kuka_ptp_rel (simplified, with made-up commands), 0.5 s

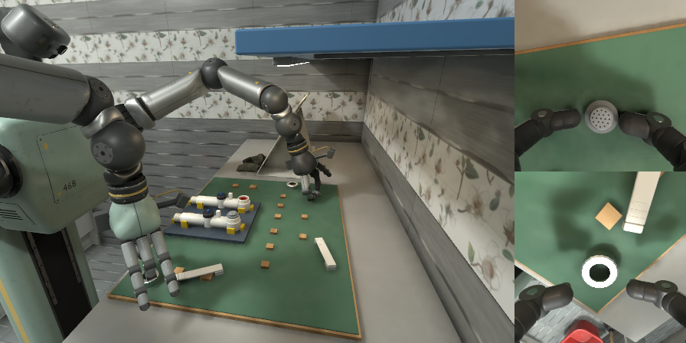R joints 141 39 -121 134 -66 30 -135, 389 -174 46, 1 0 -100, 71 -70 0, 44, tips 0 -32 129, 23 103 129, 0 30 131, -23 98 133. L joints 122 31 -128 86 -58 9 -139, 702 247 15, 39 2 -92, -21 -97 -11, 31, tips 0 25 129, 23 -102 129, 0 -24 131, -23 -102 129. Torso joints 552. Base. Camera 684 -533 397, -20 91 -37, 98 20 -2

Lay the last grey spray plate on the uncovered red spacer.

R: GRIP(44.4)
L: GRIP(18.9)
L: SET_thumb({thumb_x 0.0, thumb_y -0.5, thumb_z -0.2})
L: SET_middle({middle_x 0.0, middle_y 2.8, middle_z 0.0})
